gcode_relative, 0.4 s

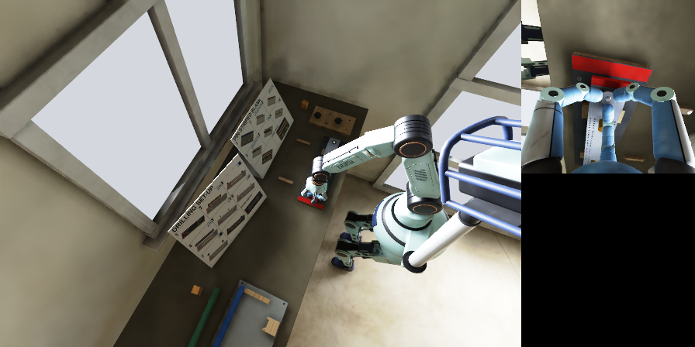R 368 81 50, -2 -1 -100, 95 -32 -1, 18, tips 0 -18 132, 15 8 132, -14 8 132. Base. Camera 343 646 1238, 23 -42 -88, -90 -43 -3

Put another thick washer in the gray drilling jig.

G91 G1 X-0.1 Y0.0 Z-3.0 A0.0 B0.0 C0.0 S2.4
